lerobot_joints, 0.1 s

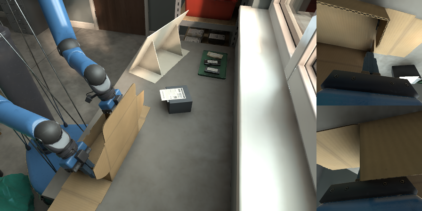R joints -2 1 91 4 -60 -8, 562 -183 26, 54 8 -84, -16 99 -1, 6. L joints -26 10 94 -13 -86 35, 535 46 82, 38 6 -92, -17 99 -1, 0. Torso joints 694. Base. Camera 939 -391 738, -34 62 -71, 88 48 0
{"right_j1.pos": -2.4, "right_j2.pos": 1.2, "right_j3.pos": 91.3, "right_j4.pos": 3.6, "right_j5.pos": -59.6, "right_j6.pos": -8.1, "right_grip.pos": 7, "left_j1.pos": -26.1, "left_j2.pos": 9.8, "left_j3.pos": 94.3, "left_j4.pos": -12.6, "left_j5.pos": -85.7, "left_j6.pos": 34.6, "left_grip.pos": 0, "t1.pos": 693.6, "forward.pos": 0.0, "left.pos": 0.0, "turn_left.pos": 0.0}

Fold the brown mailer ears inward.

{"right_j1.pos": -1.6, "right_j2.pos": 0.9, "right_j3.pos": 90.9, "right_j4.pos": 5.6, "right_j5.pos": -58.3, "right_j6.pos": -9.7, "right_grip.pos": 0, "left_j1.pos": -25.9, "left_j2.pos": 10.2, "left_j3.pos": 93.2, "left_j4.pos": -12.4, "left_j5.pos": -85.2, "left_j6.pos": 34.6, "left_grip.pos": 0, "t1.pos": 693.1, "forward.pos": 0.0, "left.pos": -0.1, "turn_left.pos": 0.0}
